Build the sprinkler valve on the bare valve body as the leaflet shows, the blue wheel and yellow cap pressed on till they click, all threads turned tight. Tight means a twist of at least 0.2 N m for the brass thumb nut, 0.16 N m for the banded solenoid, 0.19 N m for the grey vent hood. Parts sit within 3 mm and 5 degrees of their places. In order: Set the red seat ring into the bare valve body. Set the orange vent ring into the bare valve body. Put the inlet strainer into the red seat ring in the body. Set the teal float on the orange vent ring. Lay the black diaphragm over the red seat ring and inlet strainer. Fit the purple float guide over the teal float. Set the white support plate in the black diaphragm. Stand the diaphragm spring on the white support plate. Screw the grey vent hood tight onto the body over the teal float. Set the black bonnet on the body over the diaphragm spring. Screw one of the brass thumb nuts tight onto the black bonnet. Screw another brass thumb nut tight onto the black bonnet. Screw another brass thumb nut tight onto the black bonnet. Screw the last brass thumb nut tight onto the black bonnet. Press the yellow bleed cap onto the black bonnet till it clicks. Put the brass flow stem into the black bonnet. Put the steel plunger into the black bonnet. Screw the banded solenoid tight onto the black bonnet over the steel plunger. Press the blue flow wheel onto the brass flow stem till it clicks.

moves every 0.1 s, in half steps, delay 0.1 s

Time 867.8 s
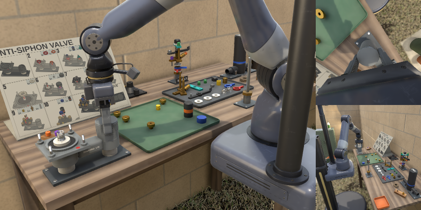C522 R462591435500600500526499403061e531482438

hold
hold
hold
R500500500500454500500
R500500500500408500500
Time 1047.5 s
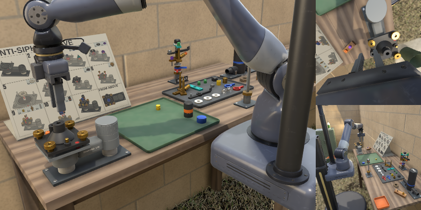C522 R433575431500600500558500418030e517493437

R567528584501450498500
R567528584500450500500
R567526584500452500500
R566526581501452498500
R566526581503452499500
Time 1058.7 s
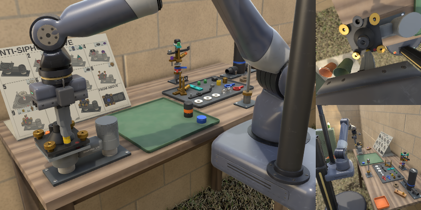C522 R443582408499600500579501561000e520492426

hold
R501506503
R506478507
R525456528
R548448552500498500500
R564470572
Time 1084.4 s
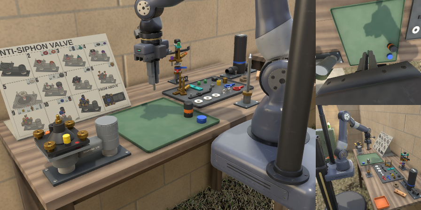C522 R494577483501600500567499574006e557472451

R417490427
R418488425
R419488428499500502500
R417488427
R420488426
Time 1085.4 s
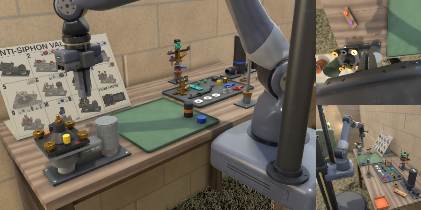C522 R448571442501600500567499574006e528484441

R430494432
R440500445
R461514464
R483524482
R495516496
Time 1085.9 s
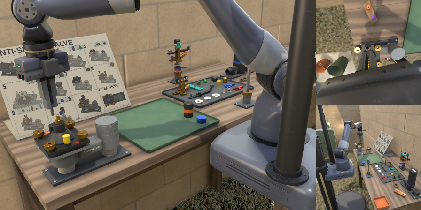C522 R430572425501600500567499574006e513497434

R500504500
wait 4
R504498502
R506498502
hold
hold
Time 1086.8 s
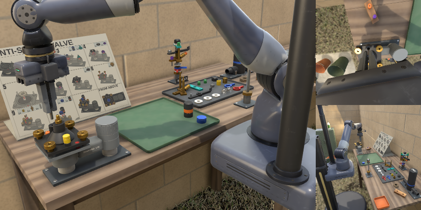C522 R430574425500600500567500574006e513498434

hold
R504512502
R504524502
R502526501
R500524500
R502522501
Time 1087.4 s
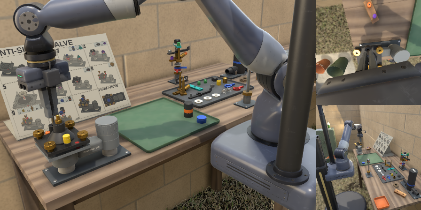C522 R430578425501600500567500574006e512498434

R502520501
R503510499
hold
hold
R502498501500500500510
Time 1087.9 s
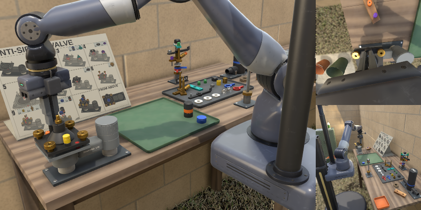C522 R430582425500600500567500574006e511499433

R504498502500500500507
hold
R502498501
hold
hold
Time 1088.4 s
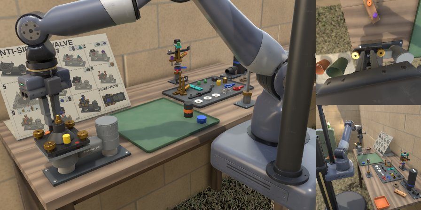C522 R430582425500600500567500574013e511499433

hold
hold
hold
hold
hold
R504472502
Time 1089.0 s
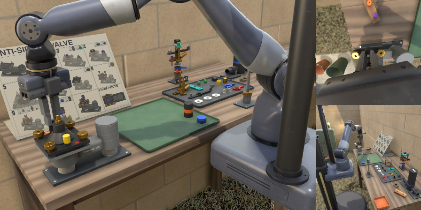C522 R430582425500600500567500574013e511499433

R511446505500496500500
R529438518500484500500
R548450535500474500500
R568478550500462500500
R580508559500454500531
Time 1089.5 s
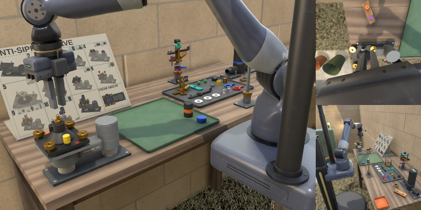C522 R434572428500600500561500579013e518492436

R586522564500450500500
R586522564500450500500
R585522561501450498500
R585522561501452498500
R584522563501452498500
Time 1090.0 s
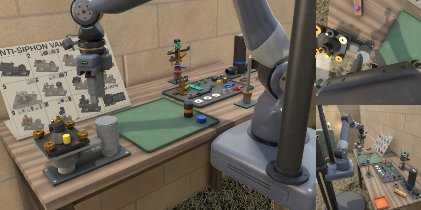C522 R459576446500600500516500599042e535480443

R584520563501450498500
R585522561500450500500
R587522562500450500500
R586522564503450499500
R586522564503450499500
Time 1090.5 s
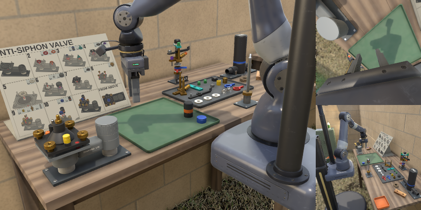C522 R482582463500600499470501595044e549474448

R584522563500452500500
R584522563500450500500
R586522564501450498500
R584522563501450498500
R582520559501452498500
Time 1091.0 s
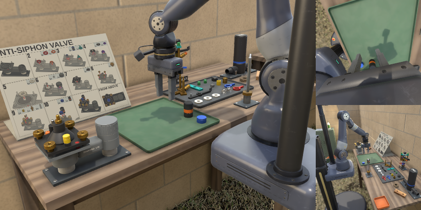C522 R505588480500600500430500571044e560471451

R573518554503458499500
R554514542503468499500
R536510528501478498500
R518504514
R507500505500496500500
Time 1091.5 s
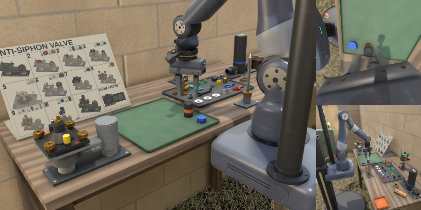C522 R523593492500600500410500543044e564471455

hold
hold
hold
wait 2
R498500499
hold
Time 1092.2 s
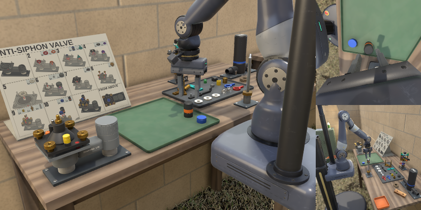C522 R523593493500600500409500541044e564471455

hold
R502500501
hold
R502502501
R501514498
R500528496
R499534497
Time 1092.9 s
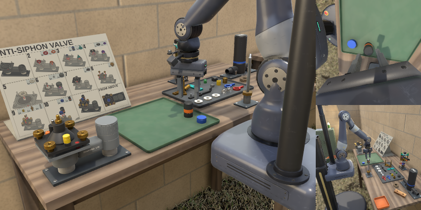C522 R523595493500600500409500541044e563471456

R498534499
R500530500
R502524501
R502514501
hold
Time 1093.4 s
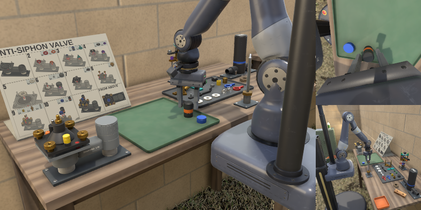C522 R523604493500600500409500541044e557474461

hold
R501498498502500501479
hold
R502500501500500500500
R502500501
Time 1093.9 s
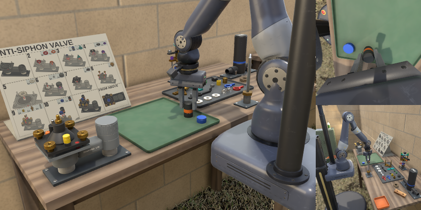C522 R523604492500600501409500541034e557474461

hold
hold
hold
R502500501500500500490
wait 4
R495476496500498500500
R487452488500492500500
R461450469500476500500
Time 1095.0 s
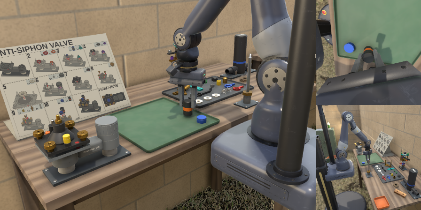C522 R522602492500600500409500541031e558473460

R434462451500462500500
R420468441498454499500
R419468439497452501500
R419468439499452502500
R417466438500450500500
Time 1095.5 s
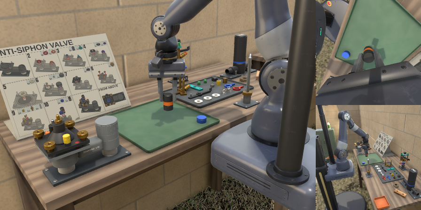C522 R503590478500600500400500502031e558472452

R417468438498450499500
R416468437497450501500
R418468441499452502500
R418466441499452502500
R417466438500452500500
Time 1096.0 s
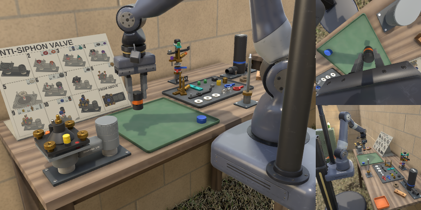C522 R482582463500600500408500461031e549474447

R419466439500452500500
R421468439499452502500
R420468441497452501500
R418466441498452499500
R419466439500452500500
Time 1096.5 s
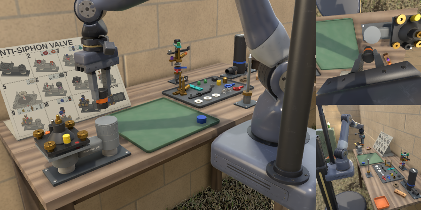C522 R456573444500600500439500421031e536480442

R419466439499452502500
R422468442499452502500
R429474447499456502500
R439482453499462502500
R460502471500476500500
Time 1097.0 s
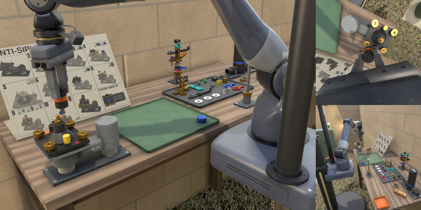C522 R434565428500600500479500402031e519491436

R480520485500488500500
R495516496
hold
R502498501
hold
hold
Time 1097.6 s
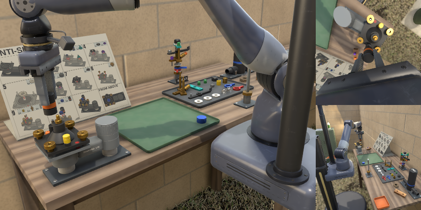C522 R430568425500600500488500401031e514497434

hold
hold
hold
R504496502
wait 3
R503510499
R503520499
R502522501
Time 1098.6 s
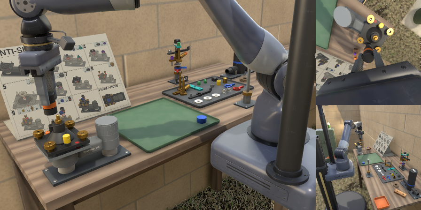C522 R430569425500600500488500401031e514497434

R502518501
R502516501
R502514501
R504508502
hold
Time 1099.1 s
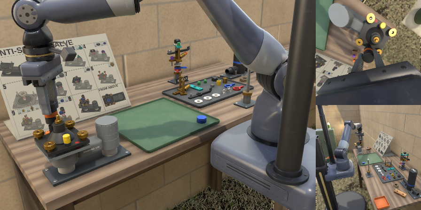C522 R430574425500600500488500401031e513498434

R502498501
hold
hold
R502498501499546502500
R502498501499592502500
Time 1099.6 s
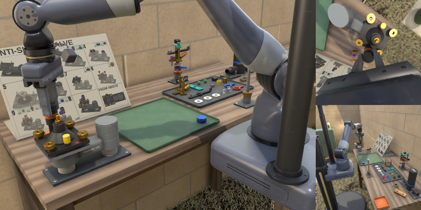C522 R430575425500600500488500401031e513498434

R502498501499608502500
R502498501499608502500
R502498501501610503500
R501498503501612503500
R503498503501610503500
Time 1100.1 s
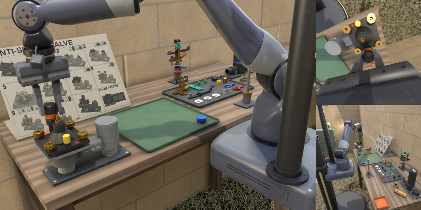C522 R430575425501600500411501454031e513498434

R503498503501608503500
R503498503501608503500
R503498503501612503500
R506498502501610503500
R506498502501610503500
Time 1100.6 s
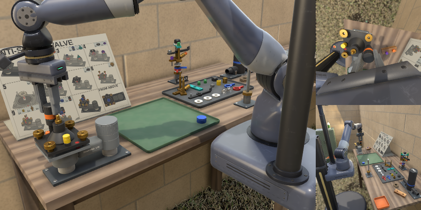C522 R430575425501600499416501554031e512498434

R506498502502610501500
R506498502502608501500
R506498502502610501500
R506498500502612501500
R506498500502610501500
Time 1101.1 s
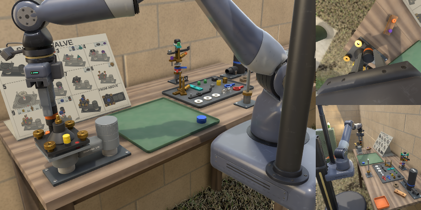C522 R430575425500600499504501600031e513498434

R506498500502608501500
R506498500502608501500
R506498500502610501500
R505498498502610501500
R505498498502610501500
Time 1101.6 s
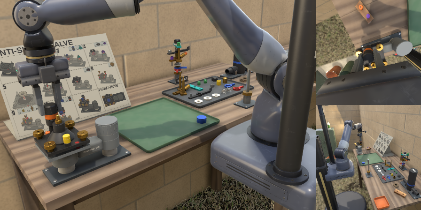C522 R430575426500600499588500547031e513498434

R505498498500610500500
R505498498500610500500
R503498499500610500500
R503498499500608500500
R503498499500610500500
